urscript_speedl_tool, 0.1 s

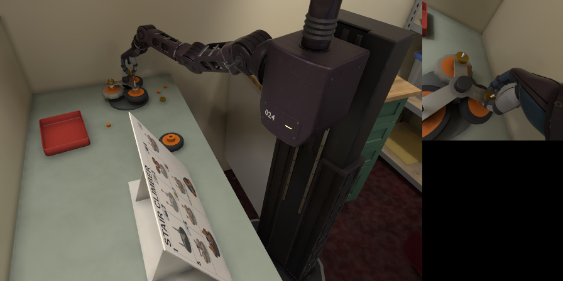R -328 643 1195, 1 100 -1, -93 1 38, 17, tips 15 25 104, 20 54 105, 6 55 105, -8 34 52, -17 33 46. Base. Camera 746, 2 65 76, 100 -2 0

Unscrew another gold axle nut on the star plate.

speedl(in_tool([-0.005, 0.000, 0.000, -0.01, -0.02, -0.19]), a=5)
rq_move(247)
set_thumb([0.000, 0.000, 0.000])
set_index([0.000, 0.000, 0.000])
set_middle([0.000, 0.000, 0.000])
set_ring([0.000, 0.000, -0.010])
set_little([-0.002, 0.004, -0.009])
set_base([0.000, 0.000, 0.00])
